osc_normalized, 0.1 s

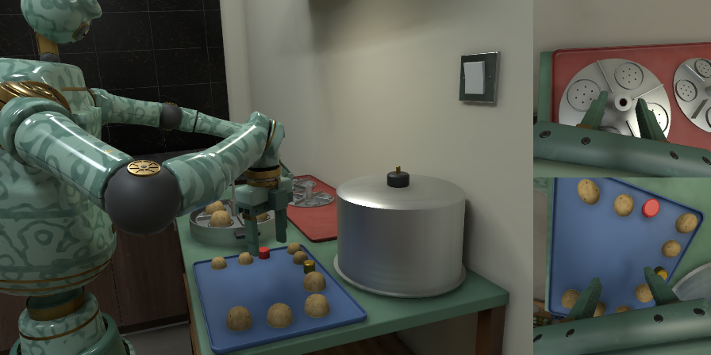R 464 -280 85, 0 1 -100, 87 50 1, 66. L 728 373 40, 61 -22 -76, -35 -94 0, 44. Base. Camera 279 -996 399, 25 94 -24, 96 -27 -6

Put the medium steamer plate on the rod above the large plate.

[-0.026, -0.147, -0.023, 0.000, 0.000, 0.000, -0.21, 0.000, 0.000, 0.000, 0.000, 0.000, 0.000, 0.20, 0.000, 0.000, 0.000]
